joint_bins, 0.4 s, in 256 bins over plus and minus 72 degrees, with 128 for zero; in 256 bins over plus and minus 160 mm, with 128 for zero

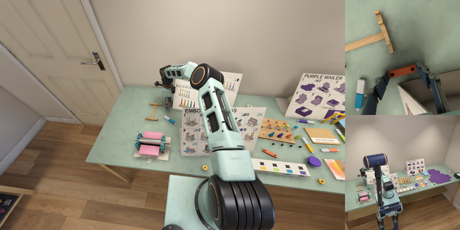R joints -7 76 35 55 -41 59 -46, 641 242 25, 1 -1 -100, 100 -7 1, 75. Torso joints 427. Base. Head 6 53. Camera -6 143 754, 60 6 -80, 11 -99 0

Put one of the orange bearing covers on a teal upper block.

127 113 130 143 131 130 135 124 128 128 128 128 128 128
